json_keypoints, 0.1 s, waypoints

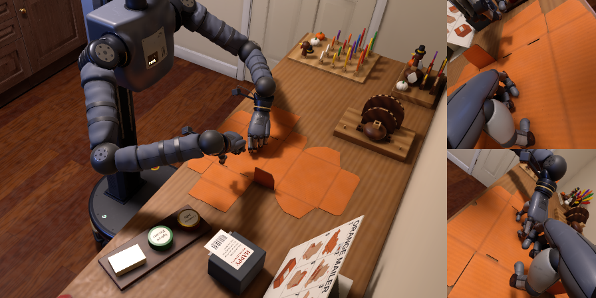R 514 -144 78, 1 20 -98, 1 98 20, 13, tips 17 27 106, 17 67 108, 6 44 74, -10 40 66, -22 39 60. L 525 16 -1, 1 -1 -100, -33 94 -1, 26, tips 16 -18 106, 16 -75 107, 6 -44 75, -10 -40 66, -21 -39 60. Base. Camera 999 -1115 1118, -34 65 -68, 86 51 6
{"right": {"points": [512.6, -167.9, 195.9, 513.5, -159.7, 75.0, 513.8, -127.5, 81.7], "thumb": [17.3, 27.2, 106.4], "index": [17.3, 66.5, 107.7], "middle": [6.2, 43.6, 73.9], "ring": [-10.1, 40.1, 66.2], "little": [-21.6, 39.3, 59.6]}, "left": {"points": [523.0, 17.2, 118.6, 517.1, 38.0, -1.7, 532.3, -5.2, -1.1], "thumb": [16.1, -18.5, 106.4], "index": [16.3, -74.8, 107.2], "middle": [6.1, -43.8, 74.8], "ring": [-10.0, -40.3, 65.6], "little": [-21.5, -39.3, 59.6]}, "base": [0.0, 0.0, 0.000]}

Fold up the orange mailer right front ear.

{"right": {"points": [467.7, -197.9, 186.7, 468.2, -185.3, 66.3, 468.5, -153.8, 74.0], "thumb": [17.2, 27.1, 106.3], "index": [16.8, 66.6, 107.7], "middle": [6.2, 43.6, 74.0], "ring": [-10.1, 40.1, 66.5], "little": [-21.3, 39.4, 59.7]}, "left": {"points": [523.6, 17.0, 103.4, 515.0, 42.1, -16.6, 532.8, -7.2, -16.7], "thumb": [18.1, -15.7, 108.3], "index": [14.3, -83.0, 111.1], "middle": [6.9, -43.7, 74.4], "ring": [-10.1, -40.5, 66.1], "little": [-21.0, -39.6, 59.4]}, "base": [0.0, 0.0, 0.001]}
